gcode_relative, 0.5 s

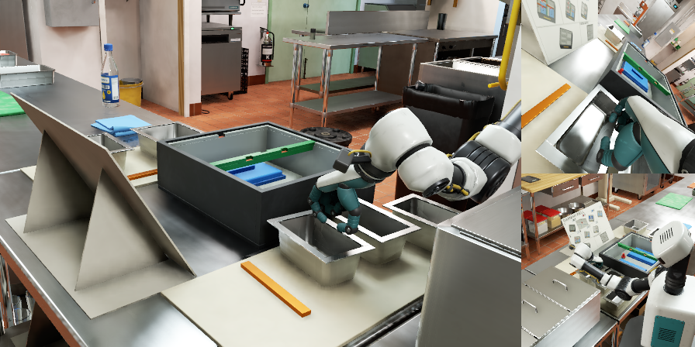R 457 -516 982, 0 1 -100, -38 -93 -1, 16, tips 17 25 106, 17 69 107, 6 43 75, -10 40 66, -21 39 60. Base. Camera 1256 -229 1395, -82 -45 -35, -49 87 4

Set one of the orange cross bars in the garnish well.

G91 G1 X16.5 Y-6.6 Z20.0 A-0.4 B0.2 C5.0 S16.5
